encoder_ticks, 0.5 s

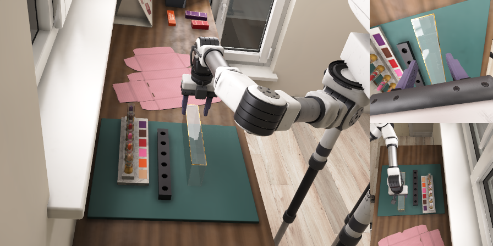R joints -38 107 91 125 77 80 4, 599 -163 942, 1 1 -100, -100 0 -1, 60. Torso joints 636. Base. Camera 803 848 1723, -14 -76 -63, -99 7 13
1613,3269,3083,3468,2922,2959,2099,60,636,0,0,2048

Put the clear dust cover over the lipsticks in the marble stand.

1500,3242,3119,3517,2973,2933,2163,60,636,0,0,2048
